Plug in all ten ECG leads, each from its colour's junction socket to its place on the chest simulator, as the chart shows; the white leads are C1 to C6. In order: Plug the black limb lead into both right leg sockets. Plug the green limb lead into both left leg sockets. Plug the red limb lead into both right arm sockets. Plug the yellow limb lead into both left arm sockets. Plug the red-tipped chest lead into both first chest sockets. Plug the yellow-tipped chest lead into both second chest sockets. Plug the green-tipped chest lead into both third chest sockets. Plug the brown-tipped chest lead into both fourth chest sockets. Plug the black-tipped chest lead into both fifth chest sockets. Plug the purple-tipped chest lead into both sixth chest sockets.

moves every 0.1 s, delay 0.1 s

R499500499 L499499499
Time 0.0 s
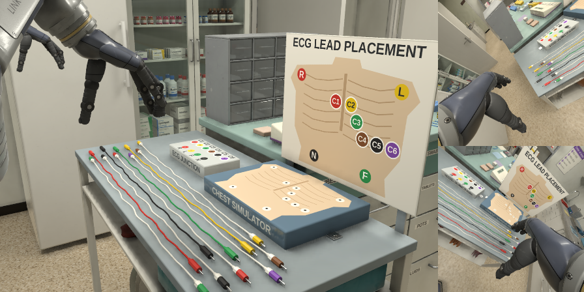C519 R458540411500600500586500551096t515488623i521606624m504606625r487607622l472604602e441526328 L364539559500600500414500449096t515512623i521394624m504394625r487393622l472396602e306537501

Lm500502500
Li498500500m500519499r500511501l500502501
Li496500500m500544485r500542494l502524507
Li495500500m502555462r502563467l506554496
Lm502540457r503550448l507561468
Li498500500m502517470l505538455
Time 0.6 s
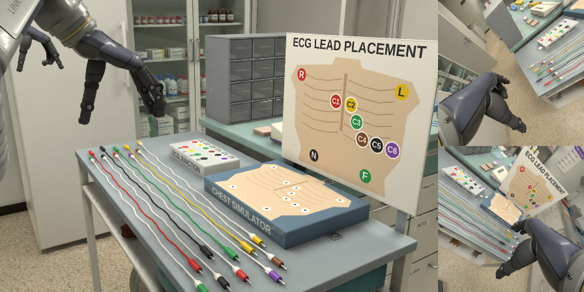C519 R458541411500600500586500551096t515488623i521606624m504606625r487607622l472604602e441526328 L363539559500600500414500449076t515512623i517395624m505448599r488450602l476438605e306537501

Lm501504487l501511465
Lm500501494l500500486
Lm500500495r500500498l501500496
Rm500498500 Lr500499496l501499497
Ri498500500m500481499r500489501l500498501 Ll500499497
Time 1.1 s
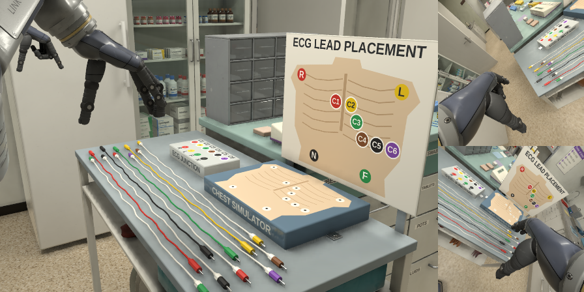C519 R458541411500600500586500551096t515488623i521606624m504606625r487607622l472604602e441526328 L363539559500600500414500449072t515512623i515395624m506456575r490460570l479462562e306537501

Ri496500500m500456485r500458494l502476507 Lr500500498
Ri495500500m502445462r502437467l506446496 Lr500500499
Rm502460457r503450448l507439468
Ri498500500m502483470l505462455
Rm501496487l501489465
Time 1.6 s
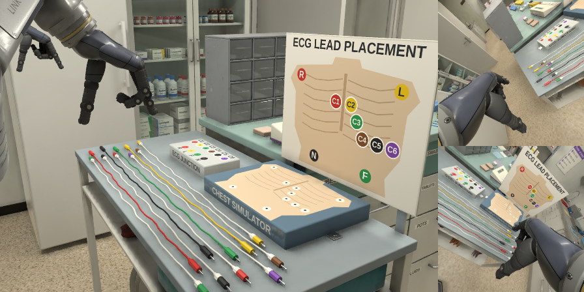C519 R458541411500600500586500551072t515488623i516604624m506545585r490540580l478541586e441526328 L363539559500600500414500449072t515512623i515394624m506456574r490460566l479461560e306537501

Rm500499494l500500486
Rm500500495r500501495l501500495
Rl501501497 B503500500
Rr500500498l501500499 B512502500
R501500499r500500499l500501499 B524504499
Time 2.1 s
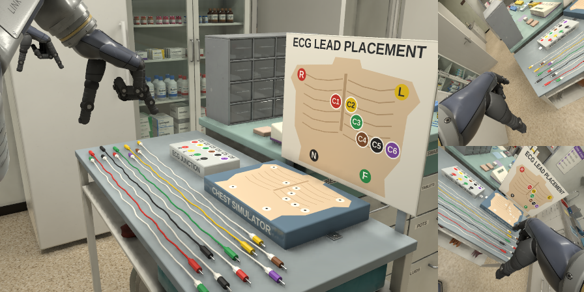C519 R459540411500600500586500551072t515488623i515605624m506544574r490540567l479538561e442526328 L364539560500600500414500449072t515512623i515395624m506456574r490460566l479461560e306537501

B535505499
B543506499
B548507499
B549507499
B546506499
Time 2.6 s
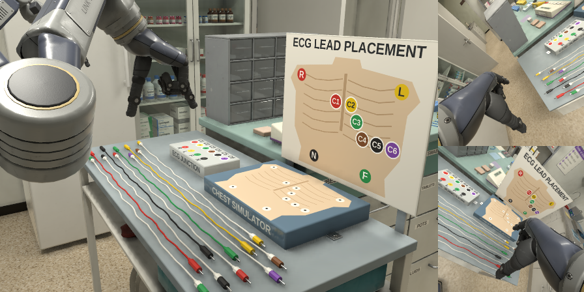C519 R477541426500600500586500551072t515488623i515605624m506544574r490540566l479539560e457526340 L383539574500600500414500449072t515512623i515394624m506456574r490460566l479461560e322537514

B541506499
B533505499
B523503500
B511501500
hold
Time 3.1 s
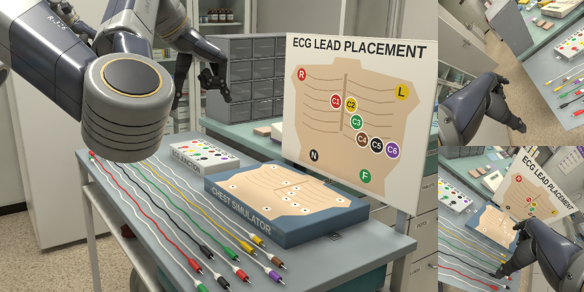C519 R492541437500600499586500550072t515488623i515606624m506544574r490540566l479539560e473526353 L398540586500600499414499450072t515512623i515394624m506456574r490460566l479461560e338537526

hold
hold
hold
hold
hold
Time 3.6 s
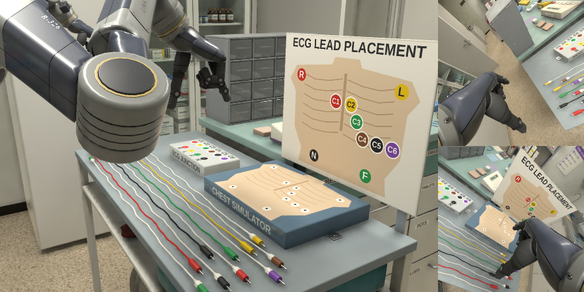C519 R491540436500600500586500550072t515488623i515606624m506544574r490540566l479539560e473526353 L397539585500600500414500450072t515512623i515394624m506456574r490460566l479461560e339537527

hold
hold
hold
R505498484t500502500i500499500 L501498494t500498500i500501500
R512498470t500510501i500491501 L504498490t500490501i500509501
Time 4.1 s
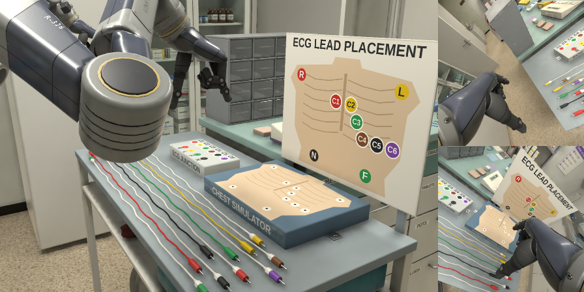C519 R491540436500600500586500551072t515488623i515605624m506544574r490540566l479539560e473526353 L397539585500600500414500450072t515512623i515395624m506456574r490460566l479461560e339537527

R515497460t500513501i500488501 L506497486t500487501i500512501
R516496455t500515501i500485501e474503466 L505496484t500485501i500515501
R517495453t500513500i500486500e472502467 L505496483t500487500i500514500
R517495453t500513500i500487500e472502472 L506496483t500487500i500513500
R517496454t500514500i500487500e473503477 L506497484t500486500i500513500
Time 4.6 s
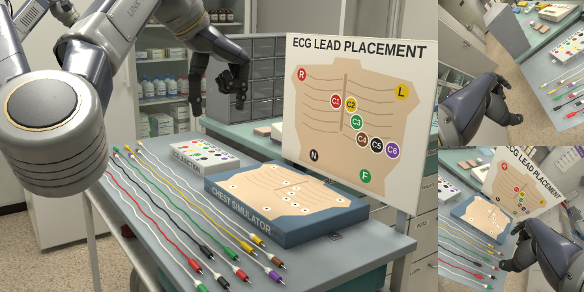C519 R500538413500600500586500550042t515507624i516585625m506544574r490540566l479539560e461528337 L400538577500600500414500449042t515493624i515415625m506456574r490460566l479461560e339539525

R517497454t500512500i500487500e474502480 L506497484t500488500i500513500
R517496455t500510500i500488500e477500483 L505497485t500490500i500512500
R517496456t500508500i500489500e481499487 L504497487t500492500i500511500
R515496461t500509500i500490500e485499489 L504498489t500491500i500510500
R511497469t500510500i500496500 L503498491t500490500i500504500
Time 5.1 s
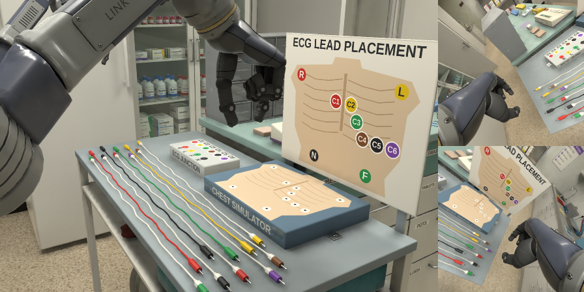C519 R510537388500600500586500550016t515524624i516567625m506544574r490540566l479539560e447529326 L404536570500600500414500450016t515476624i516434625m506457574r490460566l479461560e340540524

R505498483t500504500i500496500 L501499495t500496500i500504500
R501499495t500504500 Lt500496500
Rt500503499i500495499l500500499 Lt500497499i500505499r500500499
Rt501512496i502488496m500500498r500500497l500500498 Lt501488496i502512496m500500498r500500497l500499498
Rt500501500i500501500m500500501r499500500l500501500 L499499499t500499500i500499500m500500501r499500500l501500500
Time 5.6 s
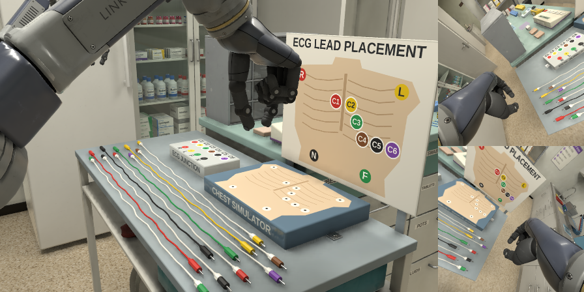C519 R513536382500600500586500550004t515533624i516559625m506544574r490540566l479539559e444528324 L404536568500600500414500450004t515467624i516441625m506456574r490460566l479461559e341541524

Ri499504501m500500501r500500501l500500501 Li499496501m500500501r500500501l500500501
Rl500500501
hold
R499499499
R498499499 L498499499
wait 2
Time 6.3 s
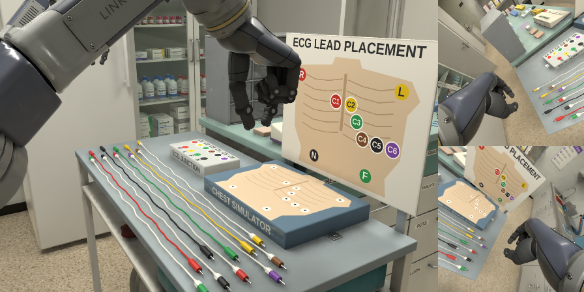C519 R512536382500600500586500550004t515533624i516560625m506544575r490540566l479539560e444528324 L404536568500600500414500450004t515467624i516440625m506456575r490460566l478461560e341541524

hold
L499500500
R499502500e500503500 L499503500e499502500
R499508500e500508500 L499508499e499508500
R499514499e500514500 L499513499e500514501
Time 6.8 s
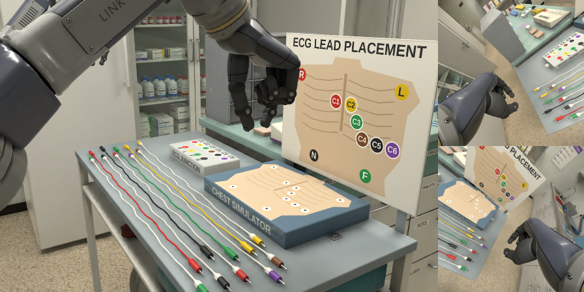C519 R512537382500600500586500550004t515533624i516560625m506544575r490540566l479539560e444529324 L404537568500600500414500450004t515467624i516440625m506456575r490460566l478461560e341541524

R499518499e500519500 L499518500e501519500
R499522499e499522501 L499523500e501522498
R499524500e498523501 L499524499e500523497
R499522500e499521500 L499521499e500521499
R499519499e500520500 L499519499e500520500
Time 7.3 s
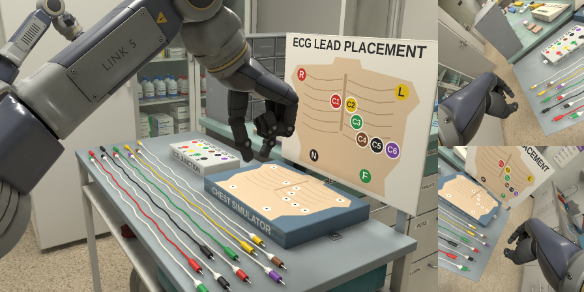C519 R512549382500600500586500550004t515533624i516560625m506544575r490540566l479539560e443540324 L404549568500600500414500450004t515467624i516440625m506456575r490460566l478461560e341552523

R499519499e500520500 L499519500e500519500
R499518500e501519500 L499518500e500519501
R499519500e501519500 L499519499e500519501
R499520500e500520500 L499520499e500520500
R499519499e500519500 L499518500e501519501
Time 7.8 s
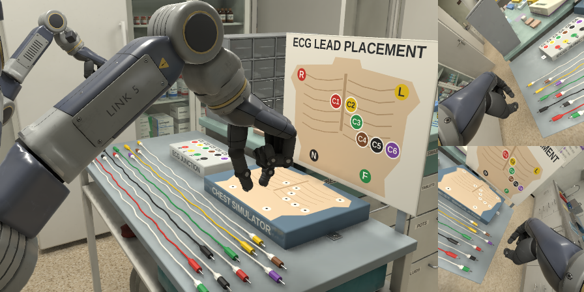C519 R512560382500600500586500550004t515533624i516560625m506544575r490540566l479539560e443551324 L404560568500600500414500450004t515467624i516440625m506456575r490460566l478461560e341563523

R499518499e501519500 L499518500e501519501
R499518499e501520500 L499519499e500520501
R499520500e501521500 L499520499e500521500
R499520500e500520500 L499520499e500520500
R499519500e500519500 L499519500e500520500
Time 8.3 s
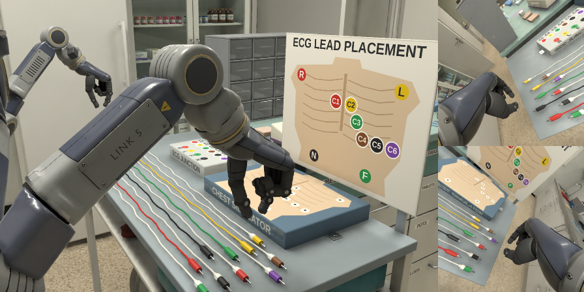C519 R512571382500600500586500550004t515533624i516560625m506544575r490540566l479539560e443562324 L404571568500600500414500450004t515467624i516440625m506456575r490460566l478461560e341574523

R499518499e500519500 L499518500e500519501
R499518499e501519500 L500518499e500519501
R500516499e502518499 L500516499e500518502
R500511500e504514499 L499511500e501514504
R499505500e502507499 L499505500e500507503
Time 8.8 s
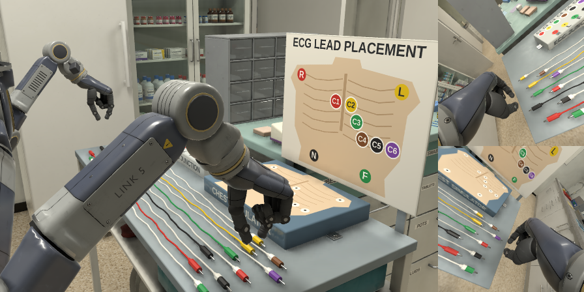C519 R512581382500600500586500550004t515533624i516560625m506544575r490540566l479539560e443572324 L404581568500600500414500450004t515467624i516440625m506456575r490460566l478461560e341585523

hold
hold
hold
hold
R499490500 L500503496506500503500
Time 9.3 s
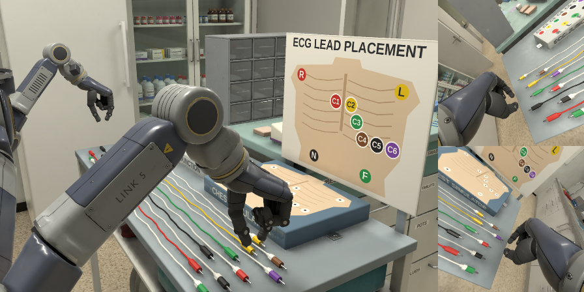C519 R512581382500600500586500550004t515533624i516560625m506544575r490540566l479539560e444574324 L404581568500600500414500450004t515467624i516440625m506456575r490460566l478461560e341586524

R498479501499500499500 L500507492512500506500
R495474506495500496500 L501508490513500507500
R490475513489501493500 L501507490513499506500
R484485521486501491500e521475501 L501507491513499506500
R479497527485500491500e522479504 L500508492513500507500
